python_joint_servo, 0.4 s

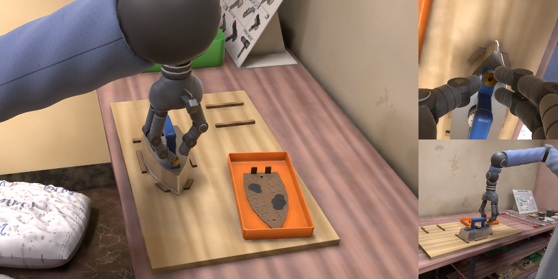R joints 128 39 -117 128 -71 22 -6, 593 -176 106, 0 1 -100, -100 -3 0, 15, tips 0 -20 177, 15 16 177, -15 19 179. Torso joints 550. Base. Camera 220 -1218 830, 34 78 -53, 93 -38 3
arm.servo_j([2.237, 0.689, -2.036, 2.240, -1.242, 0.382, -0.104])
arm.gripper.move(0.015)
arm.move_thumb(0.000, -0.020, 0.177)
arm.move_index(0.015, 0.016, 0.177)
arm.move_middle(-0.015, 0.019, 0.179)
torso.move(0.550)
base.move(0.000, 0.000, 0.000)

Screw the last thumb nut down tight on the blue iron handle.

arm.servo_j([2.385, 0.670, -2.063, 2.205, -1.242, 0.528, -0.133])
arm.gripper.move(0.050)
arm.move_thumb(0.000, -0.037, 0.177)
arm.move_index(0.015, 0.035, 0.178)
arm.move_middle(-0.015, 0.036, 0.179)
